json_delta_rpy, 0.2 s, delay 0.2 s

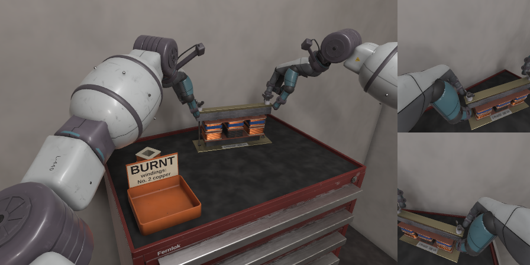R 1001 -159 141, 3 42 -90, 100 -1 3, 23, tips 21 28 153, 22 88 154, 8 55 93. L 1004 109 142, 3 -42 -91, -100 1 -3, 23, tips 21 -28 153, 22 -88 155, 8 -54 93. Camera 235 292 455, 86 -23 -45, -25 -97 0

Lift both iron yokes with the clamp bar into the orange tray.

{"right": {"position": {"x": 0.2, "y": 4.4, "z": -10.4}}, "left": {"position": {"x": -0.1, "y": -4.5, "z": -10.4}, "grip": 0.19}}
